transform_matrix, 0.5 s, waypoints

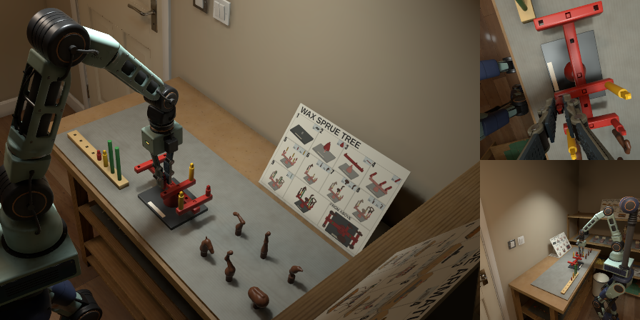R 406 79 163, 1 -1 -100, 99 17 1, 14. Base. Camera -68 -945 1164, 45 63 -63, 85 -53 8
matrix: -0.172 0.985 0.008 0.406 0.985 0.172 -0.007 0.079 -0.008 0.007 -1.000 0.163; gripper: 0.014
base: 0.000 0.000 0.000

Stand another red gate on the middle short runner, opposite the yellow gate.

matrix: -0.171 0.985 0.008 0.407 0.985 0.171 -0.007 0.077 -0.008 0.007 -1.000 0.144; gripper: 0.000
